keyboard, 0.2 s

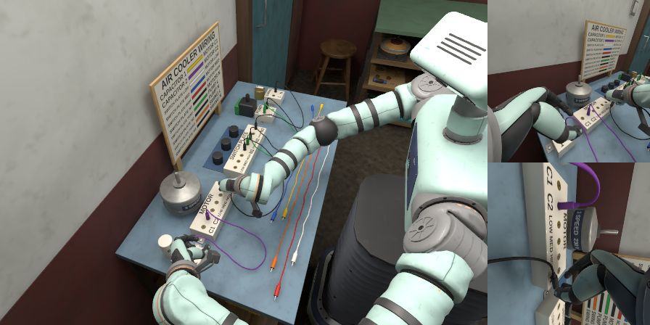R -53 758 594, 9 74 67, -99 0 13, 12, tips 13 22 105, 13 57 105, 5 37 62. L -115 640 328, 43 69 58, 80 0 -60, 12, tips 13 -22 104, 13 -57 105, 5 -36 62. Base. Camera 1581, -1 74 68, 100 2 0

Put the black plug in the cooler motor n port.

R> f11 i2 x1
